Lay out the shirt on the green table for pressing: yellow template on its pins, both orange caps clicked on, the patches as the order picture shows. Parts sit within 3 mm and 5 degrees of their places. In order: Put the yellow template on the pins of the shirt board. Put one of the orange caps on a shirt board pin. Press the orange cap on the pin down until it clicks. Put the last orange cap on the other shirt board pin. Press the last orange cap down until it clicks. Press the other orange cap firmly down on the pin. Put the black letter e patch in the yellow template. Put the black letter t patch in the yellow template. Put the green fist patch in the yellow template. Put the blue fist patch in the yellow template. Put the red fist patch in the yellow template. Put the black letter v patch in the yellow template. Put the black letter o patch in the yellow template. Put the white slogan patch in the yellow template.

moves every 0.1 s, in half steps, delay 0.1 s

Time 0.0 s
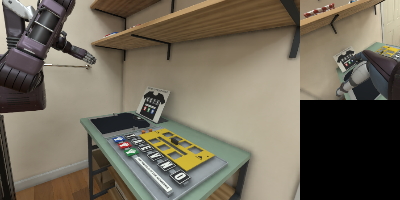C512 R402489477510548587599506486081t513490603i518589604m503590605r489590602l476588586e414442397

hold
R500500500499500502500
R505504496498502506500
R514510490498504518500
R525520483496508531500e536508478
R534526474495510544500e550512468
R537534467494514556500e564518458
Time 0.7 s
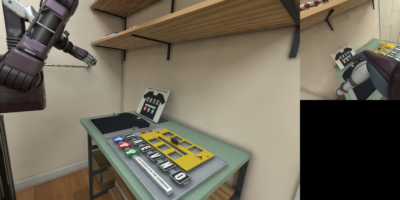C512 R406492474505552586596520482081t513490603i518589604m503590605r489590602l476588586e421444393

R535540458493518568500e576528450
R534546453495520580500e585540441
R530546448494524592500e592552429
R522540445499528600500e590564423
R515534445500532608500e586578413
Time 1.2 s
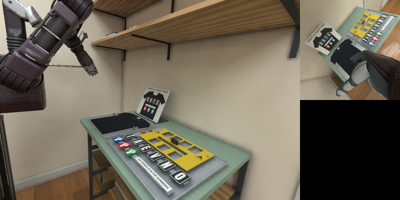C512 R414502463483552584557574465081t513490603i518589604m503590605r489590602l476588586e443455377

R514524447505538616500e579592403
R519514450506544621500e567602396
R528502454507550623500e549608391
R540494457508556625500e530612386
R559490458511562625500e510614384
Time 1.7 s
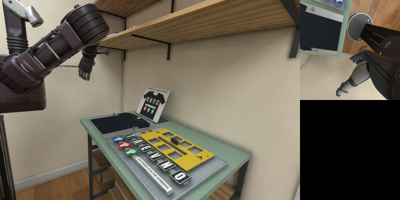C512 R419505450477524594451581468081t513490603i518589604m503590605r489590602l476588586e458480351

R576492457510566619500e490608385
R590502452509568614500e470602389
R599516445507568608500e453586397
R603530439505568602500
R600542432502566595500
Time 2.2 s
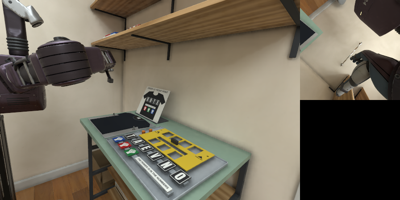C512 R443506437520514597402496521081t513490603i518589604m503590605r489590602l476588586e450504323

R591552428500562587500
R577558427498556575500
R561558430498550564500
R548554436498544554500
R533546447497534544500
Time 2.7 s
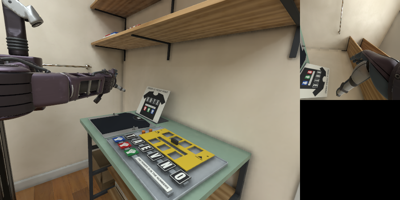C512 R465521418548540578448441562081t513490603i518589604m503590605r489590602l476588586e433513307

R521536461498524532500
R511524476499516519500
R504510491499508509500
R500502500
hold
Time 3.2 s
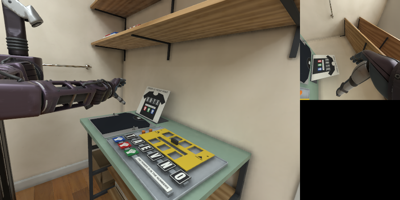C512 R470528410550551569472433569081t513490603i518589604m503590605r489590602l476588586e428514304

hold
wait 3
R499500504
hold
hold
hold
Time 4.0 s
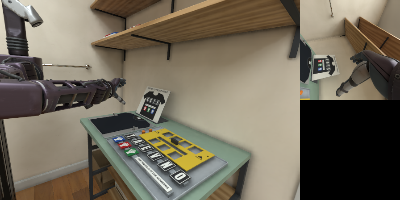C512 R470528410550551570472433569081t513490603i518589604m503590605r489590602l476588586e428514304

hold
R506498502498504499500
R523496498497510498500
R544494491493518496500
R563492484488526492500
R580490477484534492500e513486506
R589490468478538493500
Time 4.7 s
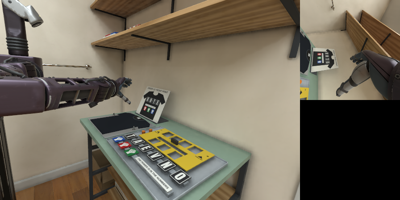C512 R480526408562553558480439577081t513490603i518589604m503590605r489590602l476588586e430512305

R590494462473540497500
R586496454467540502500
R575500452464534507500
R558506449460526514500
R537512455460516521500
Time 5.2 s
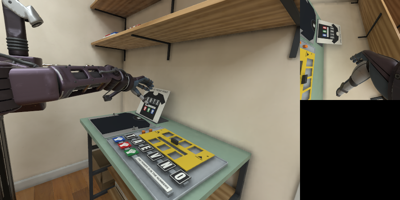C512 R503526396574564520508462592081t513490603i518589604m503590605r489590602l476588586e436511309

R517514461462506525500
R497514469466494530500
R482510473472484532500e513500509
R470508480477476531500e510500507
R464504486484472528500e507500504
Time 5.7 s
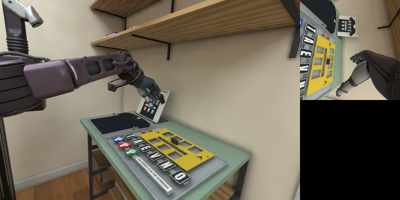C512 R504530386556583499510494599081t513490603i518589604m503590605r489590602l476588586e440510312

R463500490489470524500e505500503
R467496492492472519500e503500502
R473496494496478514500e500500500
R482496498499486509500e499500497
Re499500497
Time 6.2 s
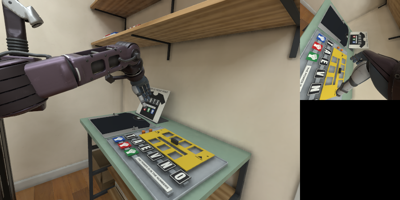C512 R495530383541591504487502599081t513490603i518589604m503590605r489590602l476588586e441510313

R497500501e499502497
Re499502497
Re499502497
Re499500497
hold
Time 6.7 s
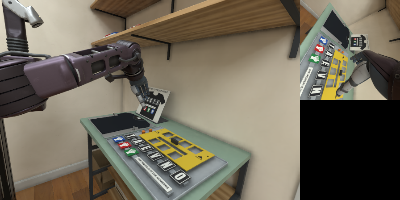C512 R495530383540591504486501599081t513490603i518589604m503590605r489590602l476588586e441511313

hold
R510512514501506503500t500507501i500492501m500492500r500492500l500494503
R526528527501512506500t500512501i500488501m500488500r500488500l500491504
R542546542503520507500t500513501i500487501m500488500r500488500l500492504
R552558549506526506500t500512500i500489500m500488500r500488500l500494503
